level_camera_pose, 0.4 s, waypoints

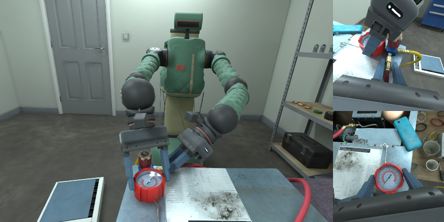R -27 299 339, 20 85 -49, -93 1 -36, 75. L 18 317 415, -74 59 -32, -29 15 95, 21. Camera 336, 2 34 94, 100 -4 0
R493575335520585451407501464075 L505579354426559468471515595021

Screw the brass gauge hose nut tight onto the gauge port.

R493575335519585451406500465065 L501578353427561471472512595021
